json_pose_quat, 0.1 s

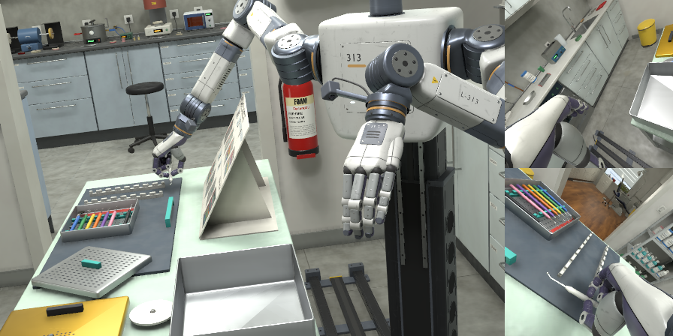R 30 -704 41, 0 0 -100, 60 -80 0, 0, tips 18 35 106, 19 54 108, 7 44 67, -10 41 60, -22 40 54. L 614 165 248, 0 0 -100, -100 0 0, 96, tips 15 12 123, 21 -106 124, 4 -106 125, -13 -107 122, -28 -104 102. Base. Camera 1487 538 631, -80 -52 -30, -51 85 -11
{"right": {"position": [0.030, -0.704, 0.041], "rotation": [0.001, -0.949, -0.314, 0.000], "gripper": 0.000, "thumb": [0.018, 0.035, 0.106], "index": [0.019, 0.054, 0.108], "middle": [0.007, 0.044, 0.067], "ring": [-0.010, 0.041, 0.060], "little": [-0.022, 0.040, 0.054]}, "left": {"position": [0.614, 0.165, 0.248], "rotation": [0.000, -0.707, 0.707, 0.000], "gripper": 0.096, "thumb": [0.015, 0.012, 0.123], "index": [0.021, -0.106, 0.124], "middle": [0.004, -0.106, 0.125], "ring": [-0.013, -0.107, 0.122], "little": [-0.028, -0.104, 0.102]}, "base": [0.000, 0.000, 0.000]}

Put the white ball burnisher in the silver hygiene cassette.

{"right": {"position": [0.035, -0.703, 0.060], "rotation": [0.001, -0.939, -0.344, 0.001], "thumb": [0.018, 0.037, 0.105], "index": [0.019, 0.051, 0.106], "middle": [0.006, 0.044, 0.067], "ring": [-0.011, 0.041, 0.060], "little": [-0.021, 0.041, 0.054]}}
